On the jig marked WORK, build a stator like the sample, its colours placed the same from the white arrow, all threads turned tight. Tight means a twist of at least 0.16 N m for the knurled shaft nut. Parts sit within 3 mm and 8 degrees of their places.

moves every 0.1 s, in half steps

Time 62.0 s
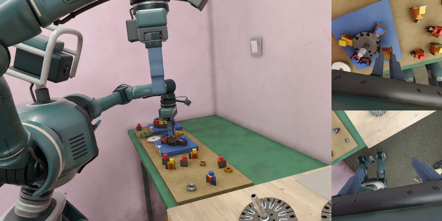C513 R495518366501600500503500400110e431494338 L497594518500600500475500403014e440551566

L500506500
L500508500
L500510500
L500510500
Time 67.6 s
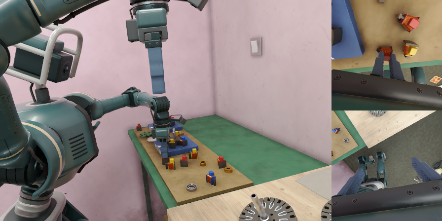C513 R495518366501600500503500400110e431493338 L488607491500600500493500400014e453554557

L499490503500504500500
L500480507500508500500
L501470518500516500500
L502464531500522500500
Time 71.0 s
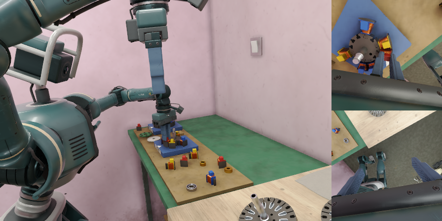C513 R495518366501600500503500400110e431494339 L491600521500600500430500429014e433553569

L500508500
L500504500
hold
hold
L500502500500500500513
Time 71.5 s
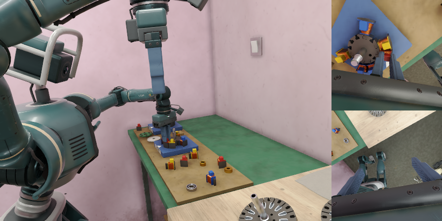C513 R495518366501600500503500400110e431494339 L491601521500600500430500429014e433553569

hold
hold
hold
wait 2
L500492500
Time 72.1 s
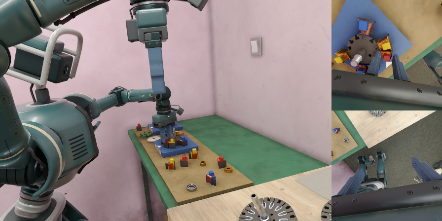C513 R495518366501600500503500400110e431494339 L490601521500600500430500429027e433553569

L500482500
L502466496500498500500
L504454488500496500500
L515458467500488500500
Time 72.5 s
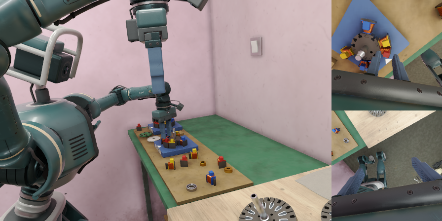C513 R495518366501600500503500400110e431494339 L491595520500600500431500428027e434552568

L527482437500480500500
L537502417500474500500e577488461
L540514411500472500500e578490455
L538518412500472500500e575490450
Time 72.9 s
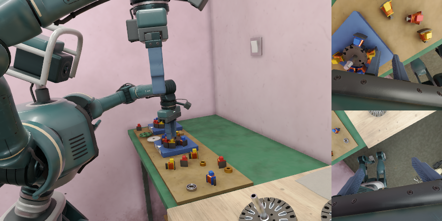C513 R495518366501600500503500400110e431494338 L498593505500600501444500417027e448549561

L538522412500472500500
L537522417500474500500
L533524427499476498500
L524524443499480498500
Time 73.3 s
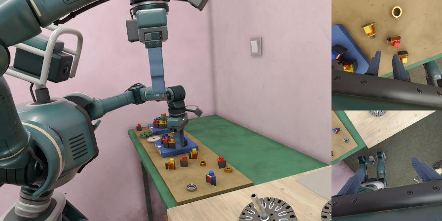C513 R495518366501600500503500400110e431494338 L505598488500600501461500408027e462549549

L515522463500486500500
L508516479500492500500
L505508492
hold
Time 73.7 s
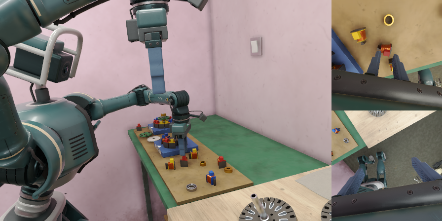C513 R495518366501600500503500400110e431494338 L507602482500600501468500405027e466551545

hold
hold
L498512501
L498524501
L498528501
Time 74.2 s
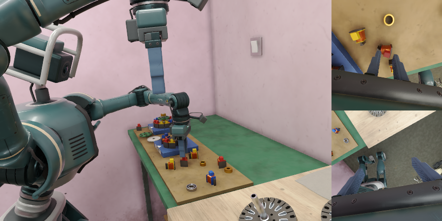C513 R495518366501600500503500400110e431494338 L507603482500600500467500405027e466552545

L500522500499502498500
L500514500
hold
hold
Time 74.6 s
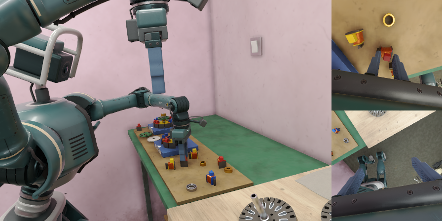C513 R495518366501600500503500400110e431494338 L507607482500600500467500406027e466553545

hold
L500500500500500500473
hold
hold
hold
